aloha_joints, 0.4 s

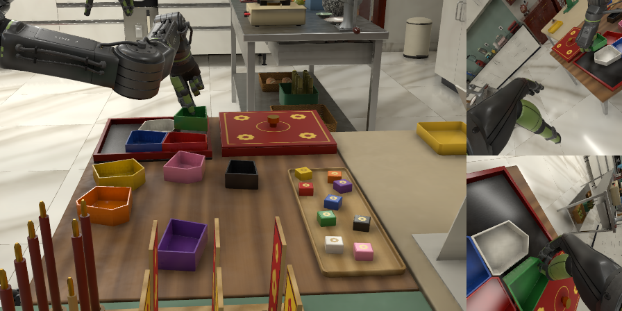R joints 73 29 -74 87 65 -72 -19, 560 -97 71, 18 -35 -92, 37 89 -27, 0, tips 16 40 124, 24 54 125, 7 53 125, -10 42 56, -22 41 51. L joints 75 57 -42 100 85 -89 3, 500 275 275, 1 0 -100, -82 57 0, 96, tips 15 12 123, 21 -106 124, 4 -106 125, -13 -107 122, -28 -104 102. Torso joints 325. Base. Camera -78 -1327 495, 49 79 -37, 85 -53 -1
[1.309, 0.999, -0.735, 1.750, 1.476, -1.549, 0.058, 1.00, 0.015, 0.012, 0.123, 0.021, -0.106, 0.124, 0.004, -0.106, 0.125, -0.013, -0.107, 0.122, -0.028, -0.104, 0.102, 1.272, 0.503, -1.285, 1.524, 1.132, -1.256, -0.331, 0.00, 0.016, 0.040, 0.124, 0.024, 0.054, 0.125, 0.007, 0.053, 0.125, -0.010, 0.042, 0.056, -0.022, 0.041, 0.051, 0.325, 0.000, 0.000, 0.000]

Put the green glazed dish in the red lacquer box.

[1.309, 0.999, -0.735, 1.751, 1.476, -1.549, 0.058, 1.00, 0.015, 0.012, 0.123, 0.021, -0.106, 0.124, 0.004, -0.106, 0.125, -0.013, -0.107, 0.122, -0.028, -0.104, 0.102, 1.248, 0.502, -1.294, 1.521, 1.111, -1.235, -0.329, 0.01, 0.017, 0.056, 0.117, 0.022, 0.046, 0.122, 0.006, 0.046, 0.121, -0.010, 0.042, 0.057, -0.021, 0.040, 0.051, 0.325, 0.000, 0.000, 0.000]
